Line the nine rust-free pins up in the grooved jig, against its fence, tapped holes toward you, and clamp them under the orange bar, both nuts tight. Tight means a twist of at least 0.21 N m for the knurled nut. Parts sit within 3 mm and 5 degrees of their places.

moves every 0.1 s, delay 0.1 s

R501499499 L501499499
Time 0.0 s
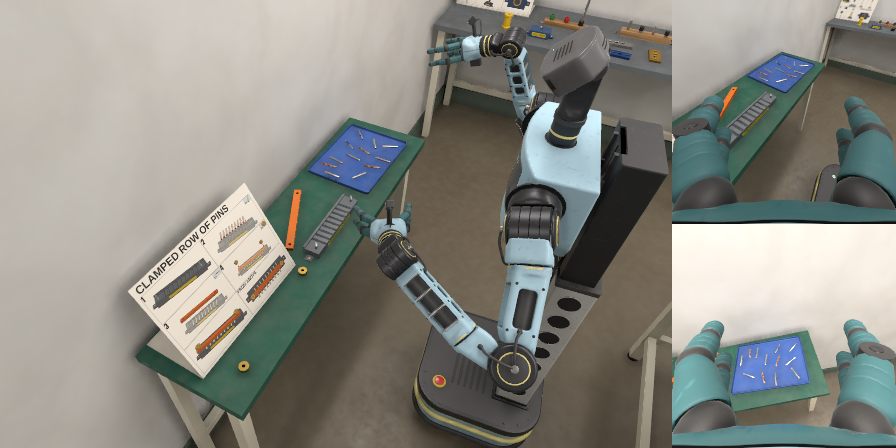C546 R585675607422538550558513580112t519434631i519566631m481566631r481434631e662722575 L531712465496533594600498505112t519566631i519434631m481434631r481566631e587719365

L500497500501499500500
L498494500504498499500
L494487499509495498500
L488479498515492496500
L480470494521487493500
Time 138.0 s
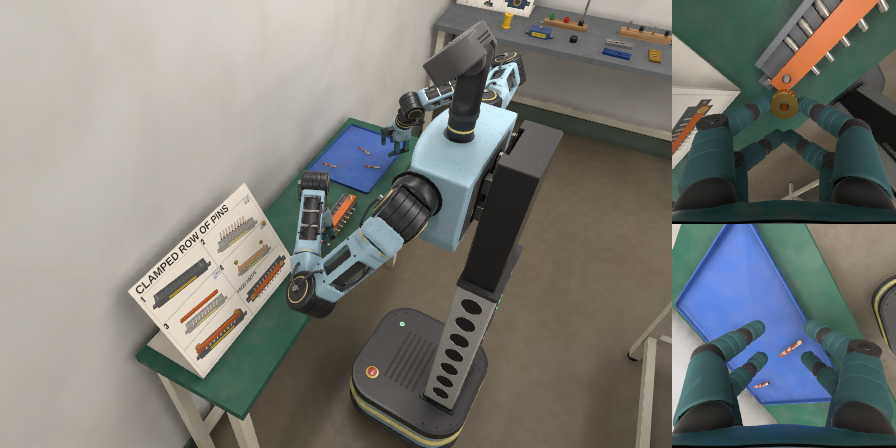C546 R552759598482594529541534415036t519474631i519526631m481526631r481474631e633678584 L491759489500600499595500531022t519519630i519481631m481494627r481506627e485722418

L535499566501479500500e489486570
L535500566501478500500e500490570
L535501566501478501500e512495569
L535502566502478501500e522499567
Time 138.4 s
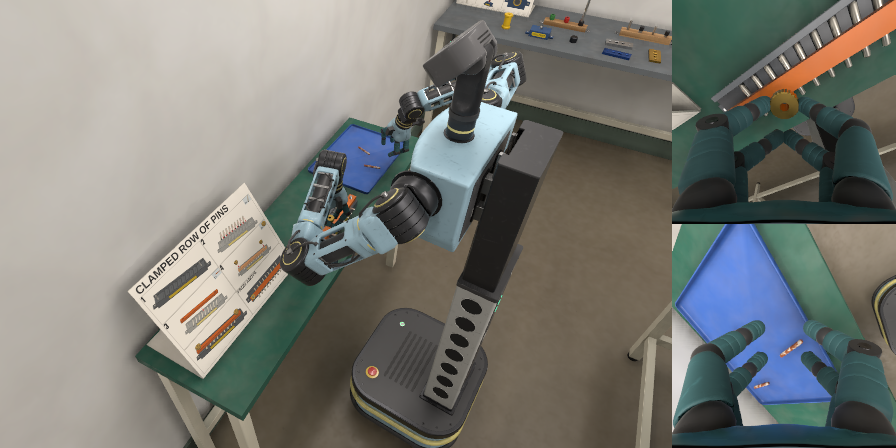C546 R552759598482594529541534415036t519474631i519526631m481526631r481474631e633678584 L501759507501600498587500550022t519519630i519481631m481494627r481506627e483719435

L535502566502479501500e529498565
L534504564502479500500e533496561
L532505559502481500500
L525507546502485500500
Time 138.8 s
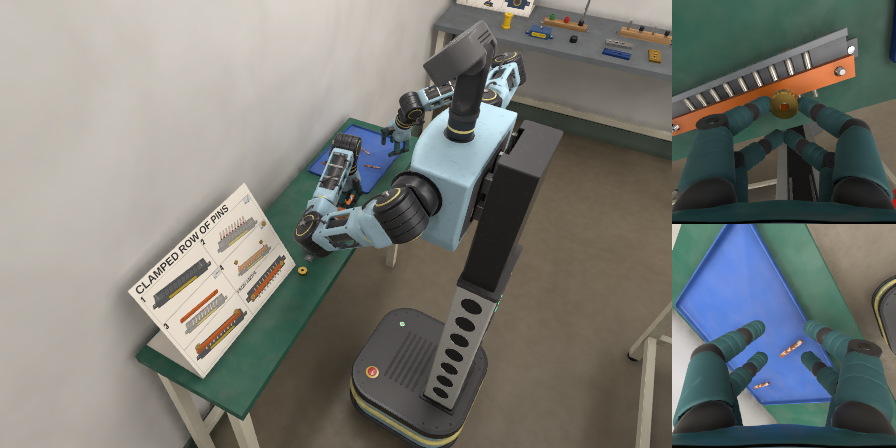C546 R553759598482594529541534415036t519474631i519526631m481526631r481474631e633678584 L511760528500600498573501568022t519519630i519481631m481494627r481506627e491719456

L518508531502489501500
L510506516
hold
L502501502
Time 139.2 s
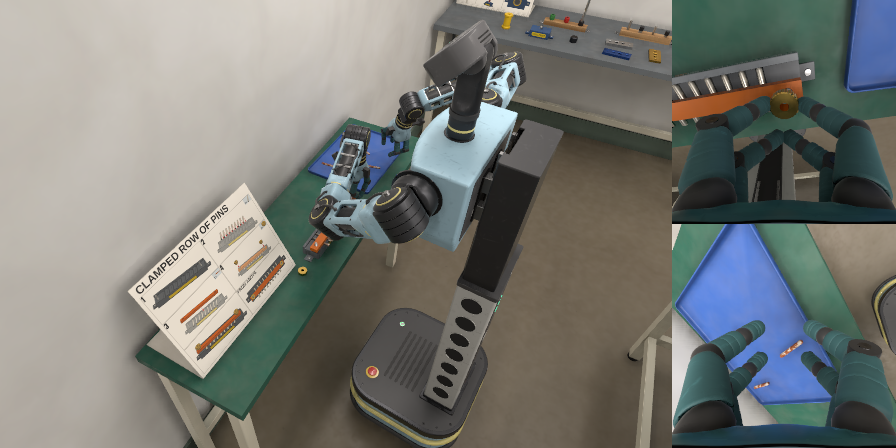C546 R553759598482594529541534415036t519474631i519526631m481526631r481474631e633678584 L518762540500600499562500578022t519519630i519481631m481494627r481506627e500717467

hold
hold
hold
L500502499
L500505499
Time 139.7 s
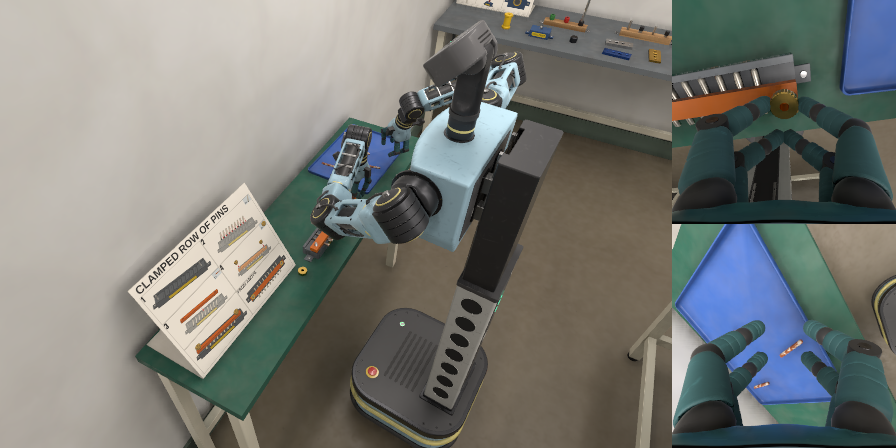C546 R552759598482594529541534415036t519474631i519526631m481526631r481474631e633678584 L519763541500600500562500579022t519519630i519481631m481494627r481506627e500717467

L499507499
L500507499
L500505499
hold
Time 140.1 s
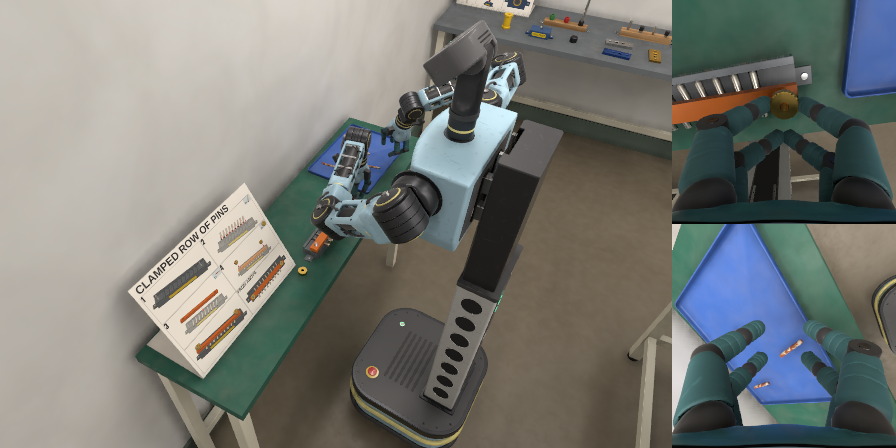C546 R552759598482594529541534415036t519474631i519526631m481526631r481474631e633678584 L518765541500600500562500579022t519519630i519481631m481494627r481506627e500718467

hold
hold
hold
L499500498500511500500
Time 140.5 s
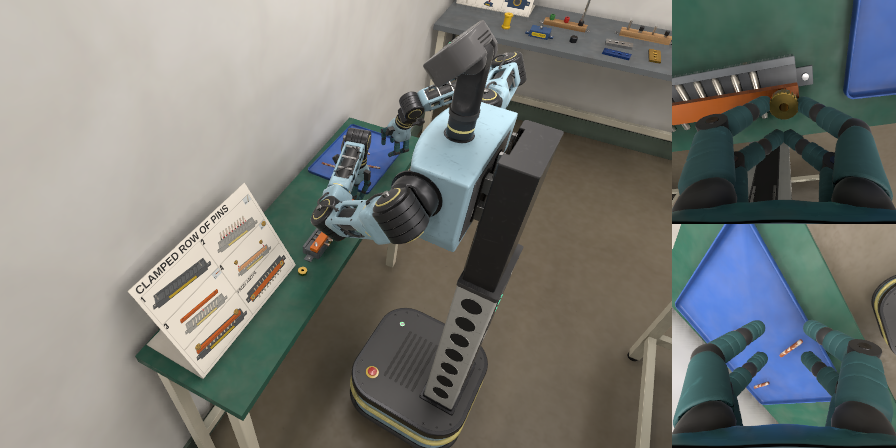C546 R552759598482594529541534415036t519474631i519526631m481526631r481474631e633678584 L518765541500600500562500579022t519519630i519481631m481494627r481506627e500718467

L498500497500524500500
L495500495500544500500
L492500495500559500500e483486498
L490500496500570499500e481483499
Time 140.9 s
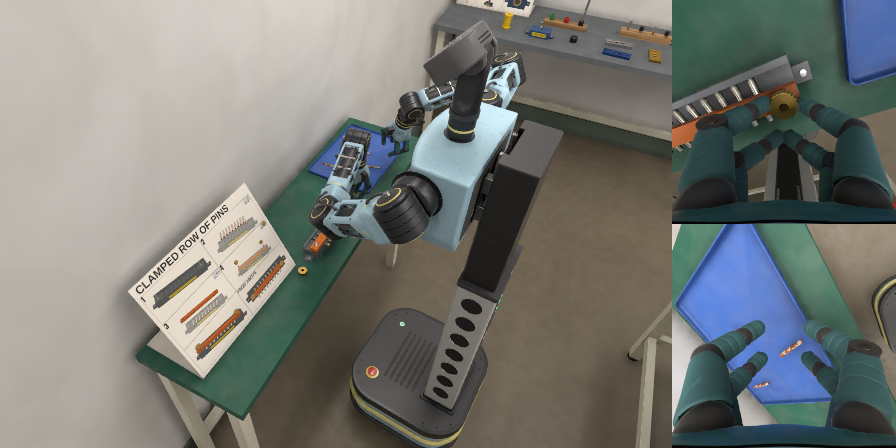C546 R553759598482594529541534415036t519474631i519526631m481526631r481474631e633678584 L517765540500600500581500558021t519519630i519481631m481494627r481506627e499717466

L489500497500575499500e481481500
L488499500500577499500
L488500502500578500500
L489500505500578500500t500489496i500521491
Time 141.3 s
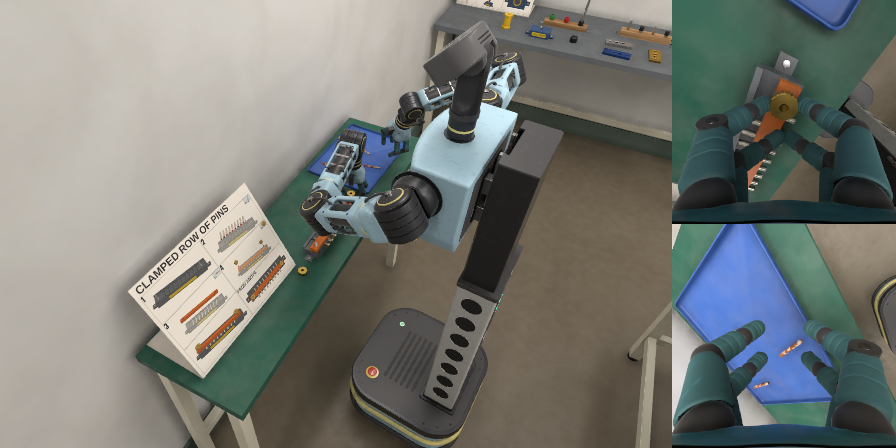C546 R552759598482594529541534415036t519474631i519526631m481526631r481474631e633678584 L513765539500600500596500472022t518519630i519481631m481494627r481506627e492711466

L491500507500578500500
L493500509500578500500
L495500510500577500500e498482511
L497499511500577500500
